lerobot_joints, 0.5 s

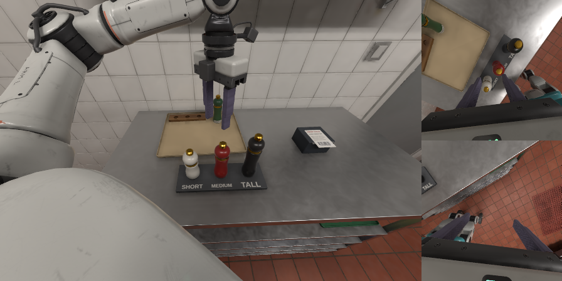R joints -21 126 41 98 -55 98 -150, 396 -351 325, 0 0 -100, 0 -100 0, 128. L joints 117 49 -94 102 111 -102 -139, 430 237 265, 0 -1 -100, -23 -97 0, 60. Torso joints 389. Base. Head 36 43. Camera 137 49 504, 59 43 -68, 59 -81 0
{"right_j1.pos": -20.9, "right_j2.pos": 125.8, "right_j3.pos": 41.0, "right_j4.pos": 98.3, "right_j5.pos": -54.5, "right_j6.pos": 98.4, "right_j7.pos": -149.9, "right_grip.pos": 100, "left_j1.pos": 116.9, "left_j2.pos": 49.5, "left_j3.pos": -93.7, "left_j4.pos": 102.0, "left_j5.pos": 110.8, "left_j6.pos": -102.2, "left_j7.pos": -139.1, "left_grip.pos": 47, "t1.pos": 389.5, "forward.pos": 0.0, "left.pos": 0.0, "turn_left.pos": 0.0, "pan.pos": 35.8, "tilt.pos": 43.1}

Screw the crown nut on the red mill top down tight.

{"right_j1.pos": -20.9, "right_j2.pos": 125.7, "right_j3.pos": 40.9, "right_j4.pos": 98.4, "right_j5.pos": -54.5, "right_j6.pos": 98.4, "right_j7.pos": -149.9, "right_grip.pos": 100, "left_j1.pos": 121.4, "left_j2.pos": 49.9, "left_j3.pos": -94.6, "left_j4.pos": 97.3, "left_j5.pos": 113.0, "left_j6.pos": -106.3, "left_j7.pos": -124.5, "left_grip.pos": 47, "t1.pos": 389.7, "forward.pos": 0.0, "left.pos": 0.0, "turn_left.pos": 0.0, "pan.pos": 35.8, "tilt.pos": 43.1}
